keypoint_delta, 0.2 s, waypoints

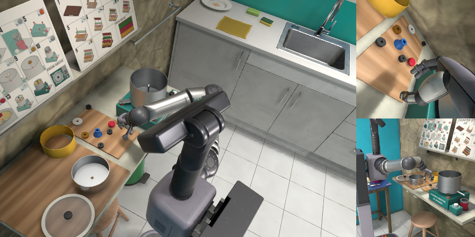R -82 912 730, 15 98 11, -77 5 64, 40, tips 12 13 105, 20 66 106, 5 66 105, -8 34 55. Base. Camera 1020, 12 74 67, 99 -16 0

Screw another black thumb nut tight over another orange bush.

R438542472513495520495497512t499499500m500500500r500500499 B500500501
